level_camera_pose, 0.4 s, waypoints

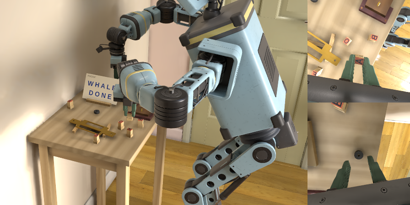R -135 803 1766, 1 100 1, 2 -1 100, 39. L -54 765 1367, 2 96 28, 99 1 -11, 18. Base. Camera 863, 2 46 89, 100 -5 0
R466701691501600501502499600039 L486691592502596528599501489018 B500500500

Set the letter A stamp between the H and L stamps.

R466701691500600501502499600039 L495691627507596528597501474012
